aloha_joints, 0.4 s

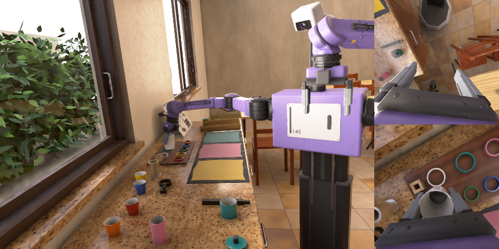R joints 89 129 92 94 -76 -92 -109, 181 -776 120, 7 -33 -94, -97 -23 1, 60. L joints 147 32 69 96 96 122 -163, 410 106 375, 0 0 -100, 0 100 0, 94. Torso joints 786. Base. Camera 1218 272 543, -74 -63 -23, -63 77 -10
[2.563, 0.556, 1.204, 1.674, 1.670, 2.121, -2.850, 1.00, 1.560, 2.254, 1.613, 1.640, -1.321, -1.612, -1.910, 0.64, 0.786, 0.000, 0.000, 0.000]

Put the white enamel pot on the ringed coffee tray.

[2.563, 0.556, 1.204, 1.673, 1.670, 2.121, -2.850, 1.00, 1.584, 2.129, 1.589, 1.407, -1.303, -1.583, -2.031, 0.58, 0.787, 0.000, 0.000, 0.000]
